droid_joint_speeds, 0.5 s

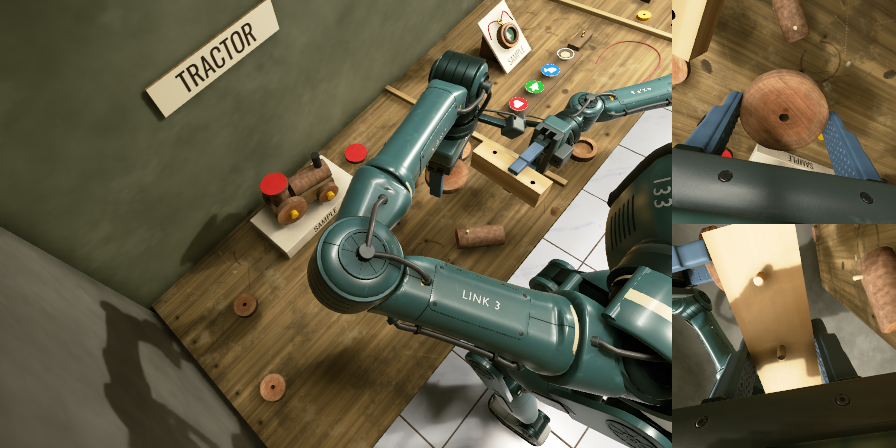R joints 24 53 -53 125 -44 30 5, 317 -12 140, 3 100 0, -1 0 -100, 47. L joints 116 34 -101 112 -69 86 -89, 389 100 210, 0 0 -100, -27 96 0, 73. Torso joints 346. Base. Camera 140 469 827, 45 -24 -86, -68 -72 -16

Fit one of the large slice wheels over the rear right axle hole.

[0.00, 0.00, 0.00, 0.00, 0.00, 0.00, 0.00, 0.66, 0.00, -0.42, 0.06, -0.18, 0.07, -0.06, 0.23, 0.43, 0.002, 0.000, 0.000, 0.000]
